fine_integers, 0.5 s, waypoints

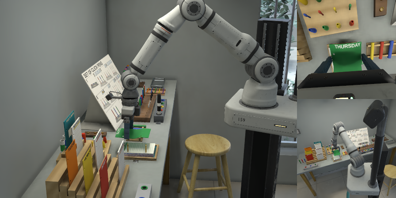R 384 -463 870, 2 -4 -100, -94 -34 0, 95. Base. Camera 1723 303 1531, -85 -43 -32, -45 89 0
38380,-46332,86997,25545,-17854,583,9472,0,0,0

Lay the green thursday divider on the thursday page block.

39899,-43393,86097,25142,-17021,1969,9334,20,-1,0
